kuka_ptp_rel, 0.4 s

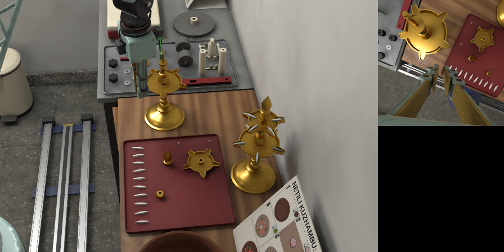R joints 39 35 112 0 33 34, 579 -449 227, 1 -1 -100, -96 -28 0, 16. Torso joints 220. Camera -563 -461 1283, 67 -9 -74, -11 -99 2

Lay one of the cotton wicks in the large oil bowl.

PTP_REL {A1 2.70, A2 3.94, A3 6.13, A4 -0.52, A5 -9.89, A6 10.40}
